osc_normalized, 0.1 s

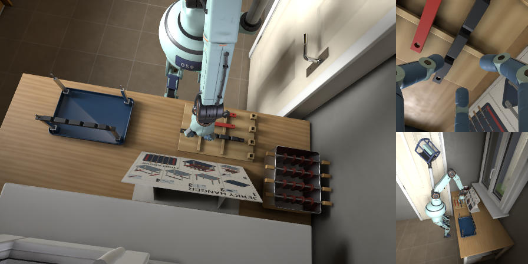R 385 75 86, -1 0 -100, 100 0 -1, 47, tips 0 -32 147, 27 16 146, -27 16 146. Base. Camera 689 14 993, -32 6 -95, -14 99 10

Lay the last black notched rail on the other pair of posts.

[-0.016, 0.103, -0.046, 0.000, 0.000, 0.000, 0.33, 0.000, 0.000, 0.000, 0.000, 0.000, 0.000, 0.000, 0.000, 0.000, 0.000, 0.000, 0.000]
